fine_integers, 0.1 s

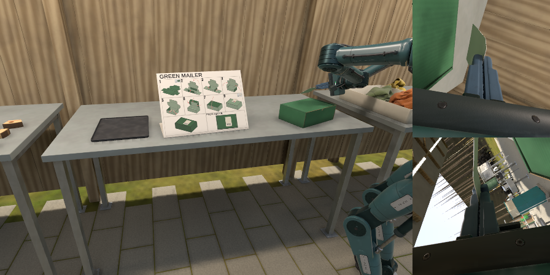R 509 -114 188, 34 94 -5, -33 7 -94, 0. L 518 -80 188, 92 -19 -34, 34 -8 94, 0. Base. Camera -29 1203 475, 67 -61 -42, -67 -74 1
50899,-11399,18833,-15290,5456,-57,34,51781,-7965,18808,15843,12768,9019,27,0,0,0

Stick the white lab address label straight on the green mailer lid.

50858,-11308,18830,-15291,5457,-57,1834,51750,-8027,18871,15854,12779,8988,7,-2,0,-1
